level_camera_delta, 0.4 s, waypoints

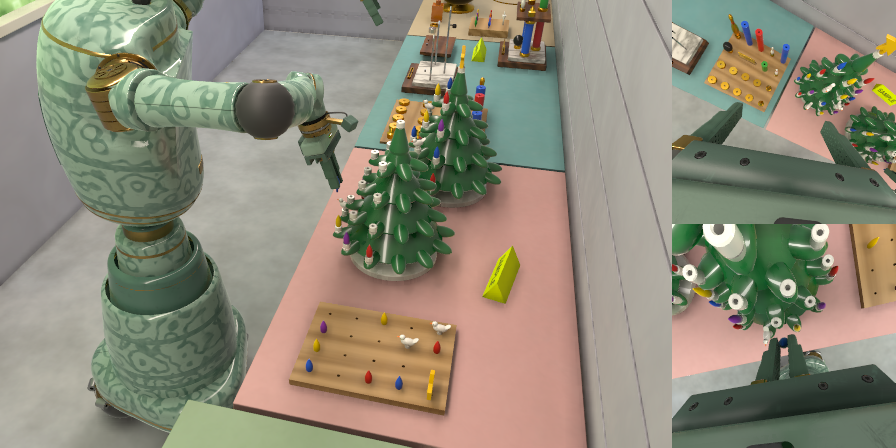R -5 719 1149, 30 95 -8, -26 0 -97, 12. L 100 497 1593, 50 87 -1, 0 -1 -100, 110. Base. Camera 901, 0 59 81, 100 1 0

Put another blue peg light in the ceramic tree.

R526507501501498500494 L500500499 B500500500
